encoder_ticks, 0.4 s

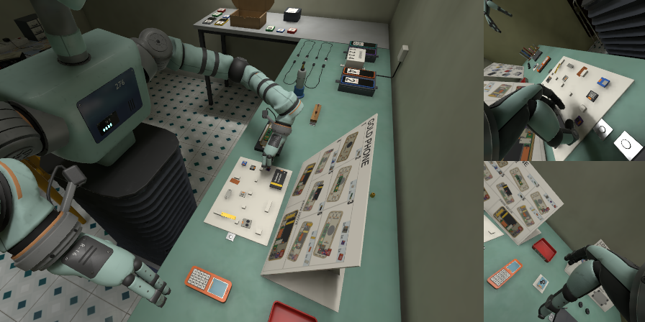R joints 144 108 -124 131 -119 73 -149, 437 -325 268, 0 0 -100, 100 0 0, 81, tips 13 -10 103, 18 89 104, 3 90 105. L joints 55 51 -45 88 123 -85 -35, 501 165 34, 0 0 -100, 9 100 0, 13, tips 14 -21 91, 14 -58 91, 5 -36 62. Torso joints 218. Base. Camera 627 -355 629, -27 62 -74, 93 38 -2
3685,3278,642,3533,695,2880,356,81,13,-10,103,18,89,104,3,90,105,2670,2632,1539,3052,3444,1079,1646,13,14,-21,91,14,-58,91,5,-36,62,218,0,0,2048

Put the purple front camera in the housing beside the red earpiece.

3684,3278,642,3533,695,2879,356,81,13,-10,103,18,89,104,3,90,105,2640,2613,1539,3034,3408,1110,1620,14,14,-21,91,14,-58,91,5,-36,63,218,0,0,2048
